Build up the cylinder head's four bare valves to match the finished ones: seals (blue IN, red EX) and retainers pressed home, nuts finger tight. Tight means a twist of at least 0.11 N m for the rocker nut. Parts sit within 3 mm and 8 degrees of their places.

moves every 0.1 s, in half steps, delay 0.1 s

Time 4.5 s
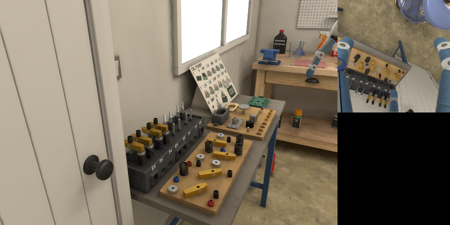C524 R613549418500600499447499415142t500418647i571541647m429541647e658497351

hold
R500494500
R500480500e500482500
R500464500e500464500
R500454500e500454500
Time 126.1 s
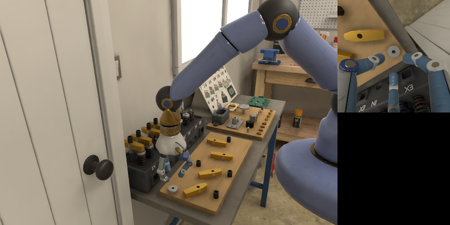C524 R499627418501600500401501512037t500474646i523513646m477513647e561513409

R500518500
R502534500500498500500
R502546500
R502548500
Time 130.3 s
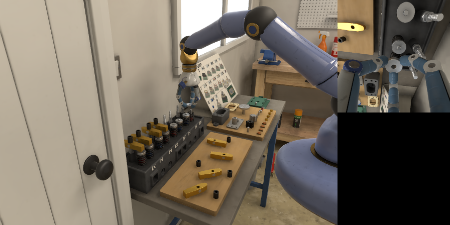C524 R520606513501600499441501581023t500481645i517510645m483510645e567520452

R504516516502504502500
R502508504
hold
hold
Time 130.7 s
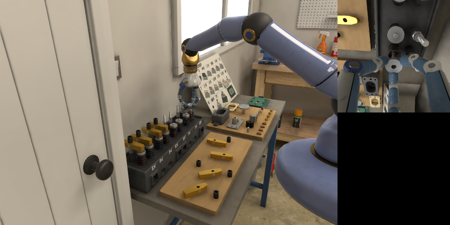C524 R521609519501600500445501583023t500481645i517511645m483510645e567523456

Rt500514493i482490490
R500504498m519489489
R498510496
R498516496498500500500
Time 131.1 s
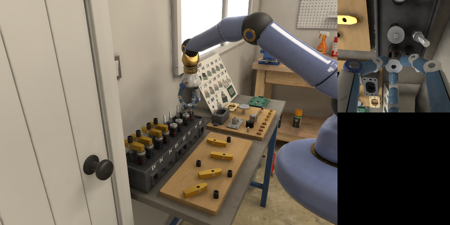C524 R521610518501600500444500583024t500481645i517511645m483510645e567523456

R500520498
R500520502
R500516502
R498514500
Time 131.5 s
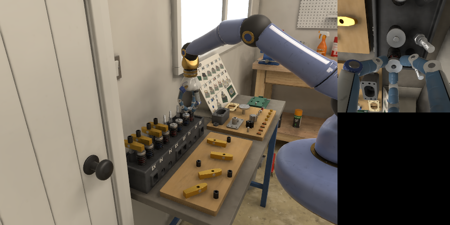C524 R521615518501600499444501583024t500481645i517511645m482509645e566525457

R498514500m520490488
R498514500
R500514500t499517492i479489488m523488486
R500512500t499520489i476488485m526486483
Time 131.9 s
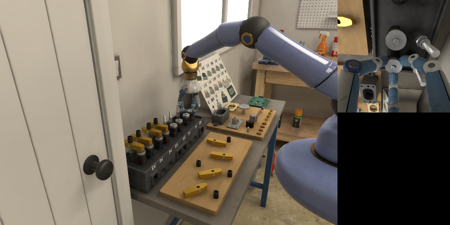C524 R521617518501600499445501583023t500480645i517510645m483509645e566526457

Rt499523487i472485482m529484480
R498506500t499523487
R500498500t499523487i471485481m531483478
R500496500t499524486i471485480m531483477
R500496498t499524486
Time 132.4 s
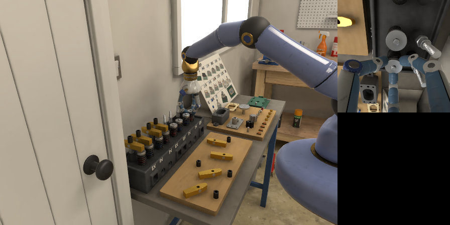C524 R521617518501600499445501583023t500481645i517510645m483509645e566526457

Rt499519490i476488486m526486483
Rt499518491m526486484
Rt499521489i474487484m528485481
Rt500511495i486493493m516491492
Rt500500499i500499500m501500500
Rt500499500i501500500m499500500
R500498500t500499500i501500500m499500500
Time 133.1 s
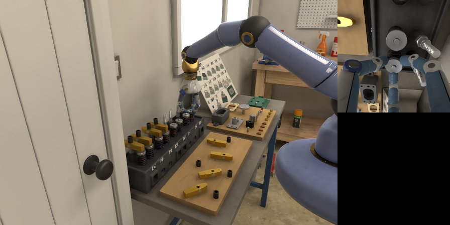C524 R521617518501600499444501583026t500480645i518511646m481510646e566526457

Rt500499500i501501499m499500499
Rt500499499m500500499
Rt500499499
Rt500499500m500500499
R500492500
R500482500
R505470493500490500500
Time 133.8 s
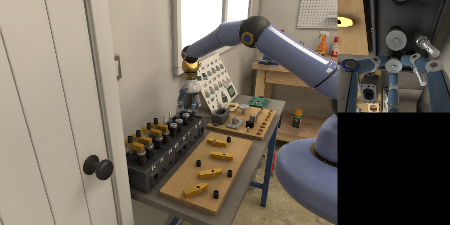C524 R521615518501600499444501583029t500477645i519512645m480511645e566525457

R512460484500472500500t500499501i502501501m499501501
R521468473500452500500t500498501i503501501m498502502
R528490466500438500500t500497501i504501501
R530510462500430500500t500497501i503501501m498502501
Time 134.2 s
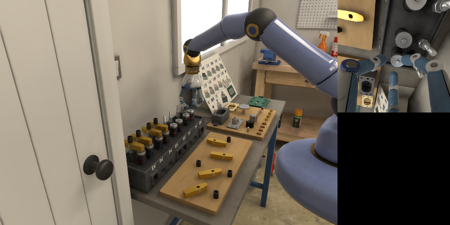C524 R524609515500600500429501571032t500476646i520513645m479512645e569519454

R530516462500428500500
R530518462500428498500e520472485
R532518460500428498500e521476487
R530520460500428498500e523476491
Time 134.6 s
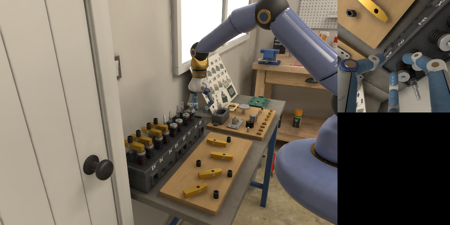C524 R530612507500600500403500526037t500474647i523513646m477513646e575511451

R532520462500428498500e526478495
R532520462498430498500e526480497
R530518460498428498500
R530518460500428500500
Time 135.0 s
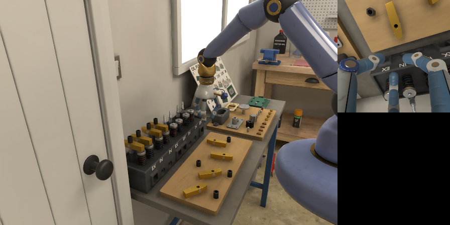C524 R537617498501600500404501473037t500474647i523513646m477513646e580506449

R532520460500428500500
R530522464500432498500
R528526466500436498500
R521528471500448498500
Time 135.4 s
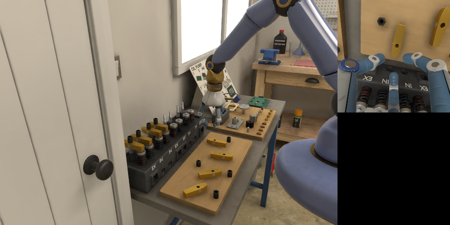C524 R543621490501600501430501428037t500474647i523513646m477513646e586503449

R514526482498468500500
R507518491498486500500
R504508498
hold
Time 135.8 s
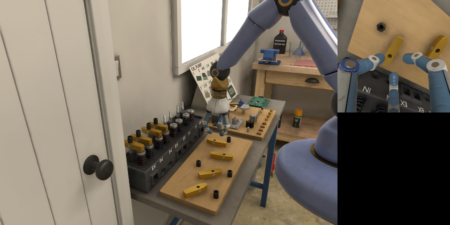C524 R547627486501600500452500412037t500474647i523513646m477513646e587503450

R498500500500500500500
hold
R500506500t500497500i503502500m497502500
R500518500
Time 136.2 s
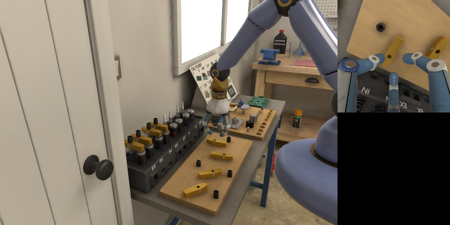C524 R546627486501600500452500412037t500474647i523513646m477513646e587503451

R500534500502500502500t500497500
R500548500
R500548500500500502500
R500538500
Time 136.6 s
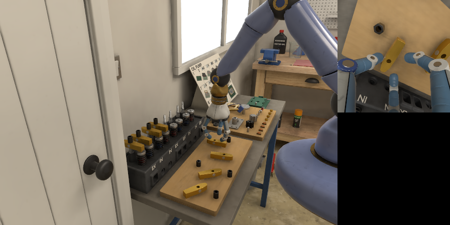C524 R546634486500600501452501412044t500470647i526515646m474515646e584506453

R500522500
hold
hold
hold
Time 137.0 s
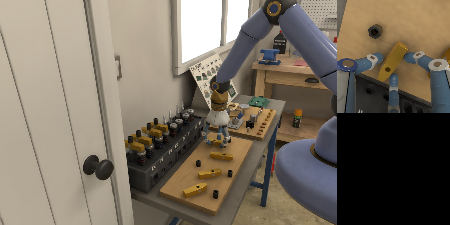C524 R546639486500600500452500412044t500470647i526515646m474515646e582509456

Rt500505500i496498500m504498500
hold
Rt500505500i496498500m504498500
Rt500505500i496497500m504497500
Ri496497500m504497500
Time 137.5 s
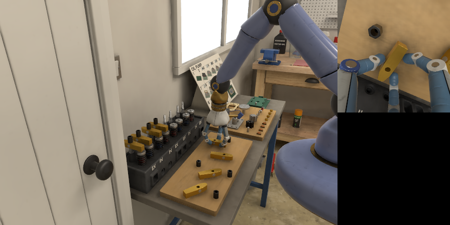C524 R546639486500600501452500412036t500475647i523513646m477514646e582509455

Rt500503499i497498499m503498499
Rt500514493i484490491m517490491
Rt500523487i473484482m528484481
R500492500t500523487m525484483
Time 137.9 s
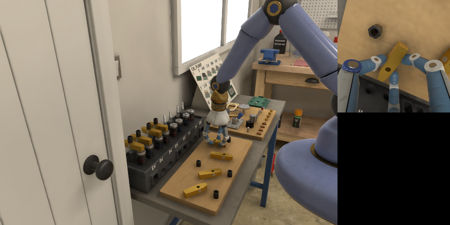C524 R546639486500600501452500412027t500478646i518511645m482512645e582509455

R500480500t500524488i484485489m515485490
R498458500t500521490i494485494m503485496
R492432501t500520491i496485495m501485497
R474416501500502500500t500518492i499486497m498486498
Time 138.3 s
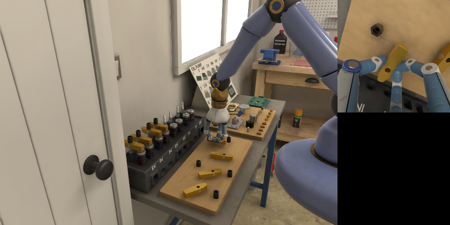C524 R546635486500600501452500412015t500479646i507511641m495511641e584507454

R450414500t500516493i503487499m495488500
R428424501t500514494i508490501m491491502
R412436502500502498500t500512495i509493501m490494502
R403446501500504498500t500509496i510496502m489496502e459522491
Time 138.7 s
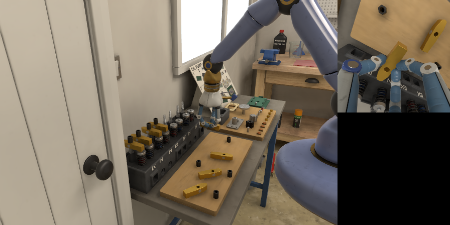C524 R534616486500600501451500413016t500477647i509509643m491509643e585503448

R399452500t500508497i508498502m491498502e453528495
R400454502500502502500t500509497i505496501m495496501e452534500
R402454504500502502500t500514494i498492498m503492498
R405458501498502500500t500518492i492488494m509488494
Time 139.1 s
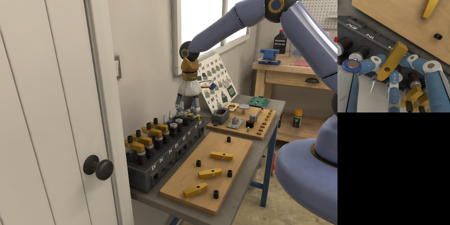C524 R515606487501600501450501414025t500477647i516510645m483510645e577508447

R411466500500502500500t500517492m508489494
R430480502500502502500t500515494i495490496m505490496
R454496499500502502500t500514494i497491497m503491497
R478506501i498491497m502492497
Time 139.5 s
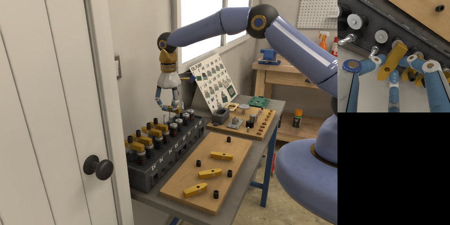C524 R497599487501600500448501414022t500477647i515509644m485509645e566519449

Rt500514494i498492498m502492498
Rt500513494i499492498m501492498
R500498500
hold
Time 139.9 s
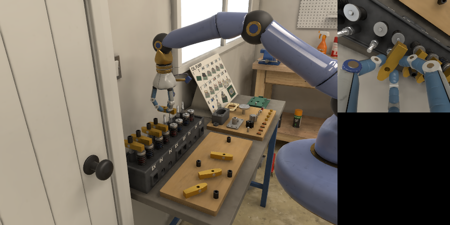C524 R494600487501600500448500415023t500477647i515509645m484510645e564522449

hold
R500506498502498504500t500515493i498491497m502491497
R500510496505496505500
R500514498504496504500i498490497m502490497
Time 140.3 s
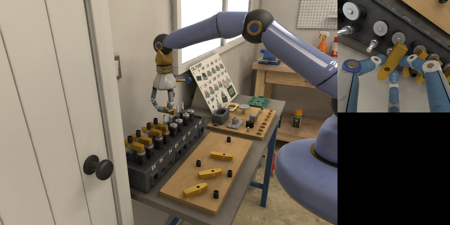C524 R494601487499600501449500414023t500477646i515509645m484509645e565521449

R500518500t500516493i497490497m503490497
R500528500
R500530500
R500528500
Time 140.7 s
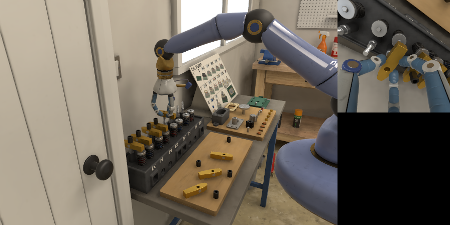C524 R494606487498600502450501413023t500477646i515509645m484509645e565521448

R500524500
R500520500
R500514500
hold
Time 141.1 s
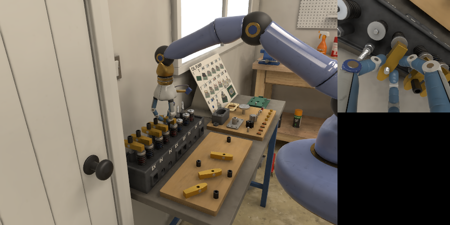C524 R494611487498600502450501413023t500477646i515509645m484509645e564523449

Rt500515493i498491497m502491497
R500500500
hold
Rt500512495i498495498m503495498
Rt500504499i500498500m501498500
Rt500499500i501500500m499500500
Ri501500500m498500500
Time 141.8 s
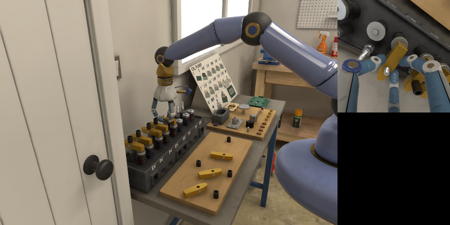C524 R494611487498600503450501413024t500477647i515510645m485510645e563523449

Rt500498500i502501500m498500500
Rt500498499i503501500m497501500
Rt500496499i505502500m495502500
hold
Rt500499500
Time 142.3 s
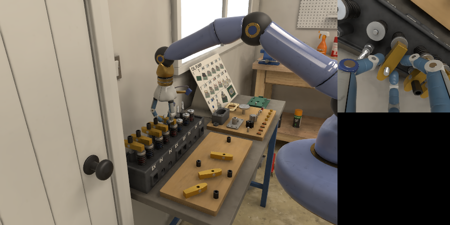C524 R494611487498600503450501413032t500472646i519511645m481512645e563523449

Ri503502501m497502501
R500498500i503502501m497501501
R502488500i503502501m497501501
R502474498500502500500i503501501m498501501
R506456483500514500500
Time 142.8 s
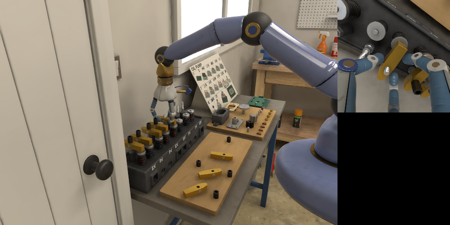C524 R494611487498600503450501413038t500472646i523514646m477513646e564522449

R510448467500528500500
R517464444498548500500
R522488429498564500500
R525508419496570500500
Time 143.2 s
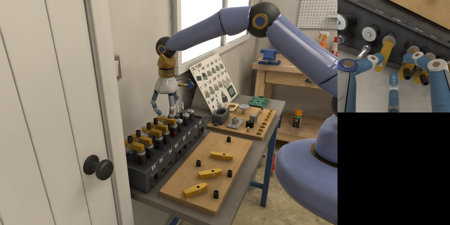C524 R496602480498600503433501425040t500472646i524514646m476514647e567515443

R525518419496570500500
R527524418498572500500
R527524418498572500500
R525524419498572500500
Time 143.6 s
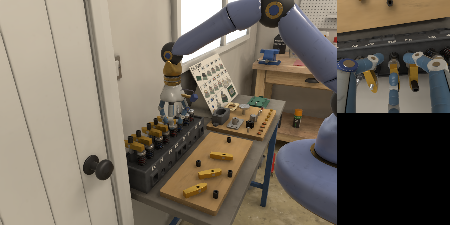C524 R502606460499600502403499476040t500472646i524514646m476514647e570506429

R525524419498570500500
R525526419498570498500
R525524419496572500500
R527524418498572500500e506492445
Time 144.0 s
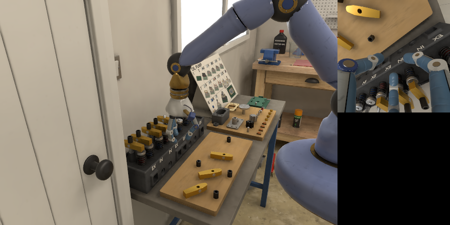C524 R506611445499600502402499521040t500472646i524514646m476514647e572504421

R527524418498572500500e505494441
R525528419498570500500
R523534423498568498500
R520540433498558498500
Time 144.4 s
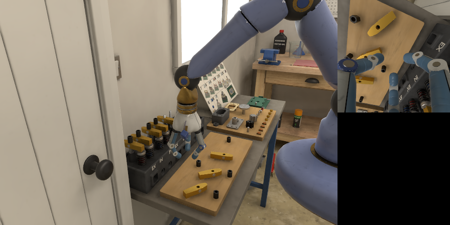C524 R513617426500600501431499572040t500472646i524514646m476514647e573503407

R516544446500546500500
R512540466500530500500
R506530485498514500500
R502514496498504500500
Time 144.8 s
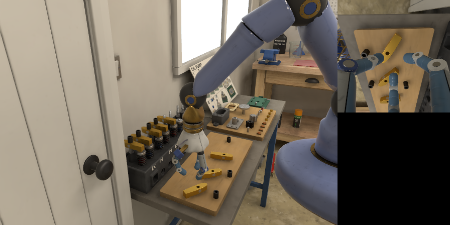C524 R515626416501600501455499589040t500472646i524514646m476514647e570506401

hold
R500500500
hold
R500502502t500498500i501501500m498501500
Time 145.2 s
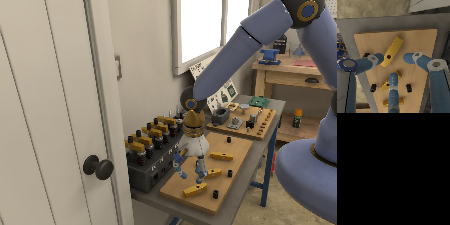C524 R516627415501600501456500590040t500472646i525514646m476514647e570506401

R500512500
R500526500
R500540500
R502550500498502498500
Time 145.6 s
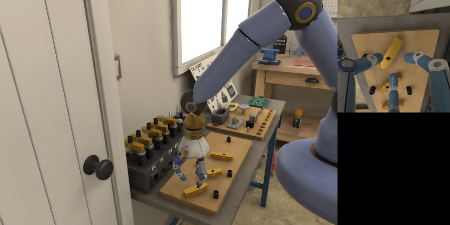C524 R516631416501600501456500590043t500470646i525515646m474515647e567509401

R500542502
R500528502500500500500
R500514500
hold
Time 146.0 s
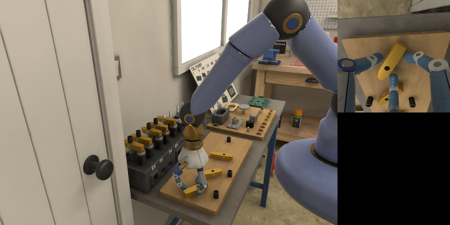C524 R516638416502600500456501590044t500470646i525515646m474515647e563512402

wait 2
Rt500502500i498499500m502499500
Rt500504500i496498500m504498500
hold
Rt500504500i496498500m504497500
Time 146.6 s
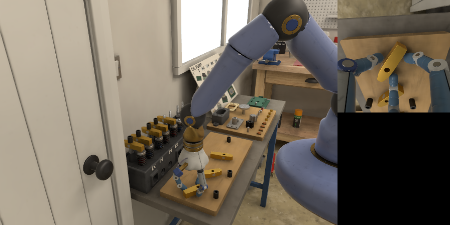C524 R516639416502600500456501590040t500472646i524514646m475514647e563512402

Rt500504500i496498500m504497500
Rt500504500i497498500m504498500
Rt500505498i493496497m507496497
Rt500517491i479487487m523487486
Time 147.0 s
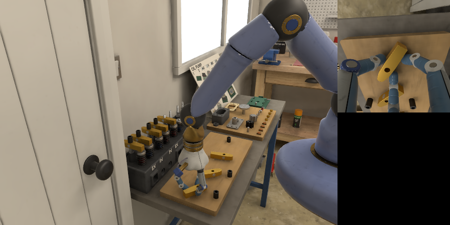C524 R516639416502600500456501590031t500476646i520512646m479512647e563512402

R500498500t500527484i468481475m533480474
R500486500t500526485i474483480m526482480
R500472502500498500500t500528485i485483488m513483489
R500450514500490500500t500525487i489483491m509483492
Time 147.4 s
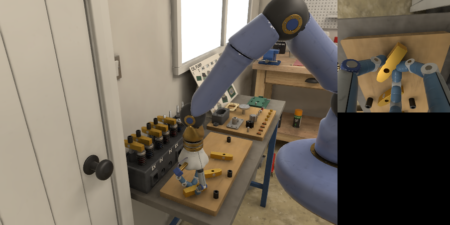C524 R516637416502600500456500590014t500478645i506510640m495510640e565511402

R495432529500478500500t500524488i491483492m507483493
R490426554500460500500t500522489i494483493m505483494
R485432576500444500500t500520490i497485494m502484495
R483444591500434500500t500518492i501486497m498486498
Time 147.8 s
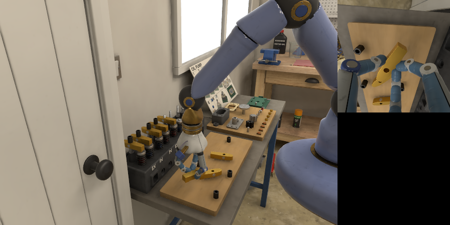C524 R514624424501600500438500578014t500477646i506509642m494509642e571504409

R481454595500430500500t500516493i504488499m494488499
R481460595500428500500t500516493i507489500m492489500
R481460593500428500500t500515494i508491501m492491501
R483460595500428500500t500514494i508492501m492493501
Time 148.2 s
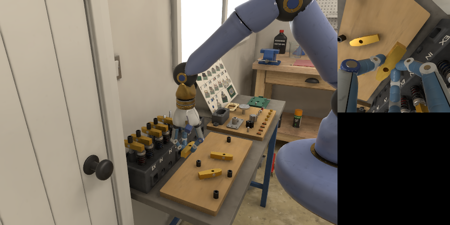C524 R510614444501600500407501537015t500476646i508508642m491508642e572504422

R483462595500428500500
R481462595502428500500t500513494i505493500
R481462595502428500500t500514494i504492499m496492499
R483462595500430500500t500516493i502491499m498491499
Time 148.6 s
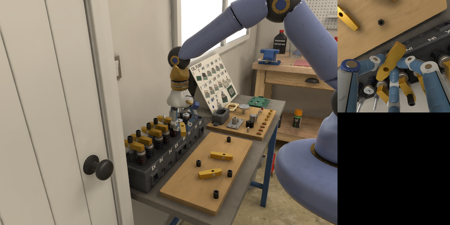C524 R507607462501600500400501491019t500475646i511508644m488508644e572505432

R483464595500430500500t500519491i501490498m499490498
R483468593502430502500t500520491i500489497m500489498
R482472589502430502500t500518492i501489497m499489498
R485484580502438502500m499490498
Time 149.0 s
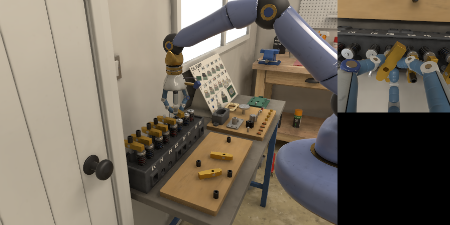C524 R503599482500600500419500442019t500476646i511508643m488508644e571511444

R488500570500448500500t500517492i502490498m498490498
R491512545500466500500
R494518521502484502500
R498512504502494502500
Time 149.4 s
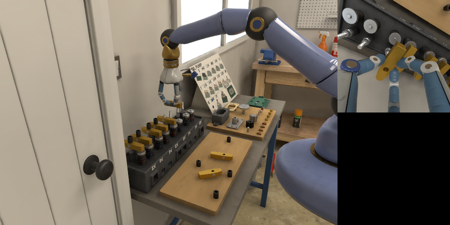C524 R500598496500600499446500416019t500475646i511507643m488508644e568520454

hold
hold
hold
hold
hold
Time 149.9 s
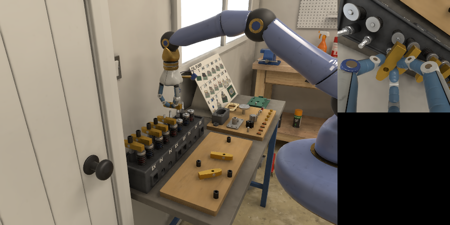C524 R500600497500600500448500414019t500475646i511507643m488508644e568521454

R500506498502498502500
R499512494506494503500
R499516494e496494486
R500520498
